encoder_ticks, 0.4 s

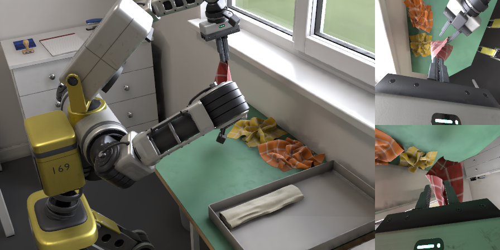R joints 130 29 -136 114 46 -4 74, 487 7 179, 45 71 -54, -85 53 0, 34. L joints 131 10 -104 57 124 -100 129, 497 53 357, 13 -5 -99, -98 13 -14, 2. Torso joints 300. Base. Camera -151 -1078 875, 35 79 -50, 90 -44 -5
3531,2378,505,3340,2569,2002,2885,34,3544,2161,866,2696,3460,911,3521,2,300,0,0,2048

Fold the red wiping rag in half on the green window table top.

3528,2384,522,3358,2568,1975,2889,13,3544,2161,866,2695,3460,911,3521,0,300,0,0,2048
